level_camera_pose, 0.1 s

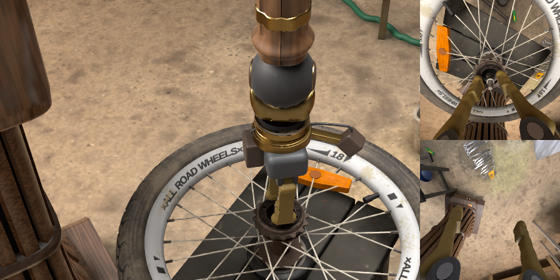R -413 496 173, 0 100 0, -88 0 -48, 100. L 51 682 601, 0 100 1, 12 1 -99, 26. Camera 1318, -4 69 73, 100 6 0
R397624293500600500412500452100 L513670400500600501512501401026

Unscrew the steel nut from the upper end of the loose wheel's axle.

L513670400500600500512500401000
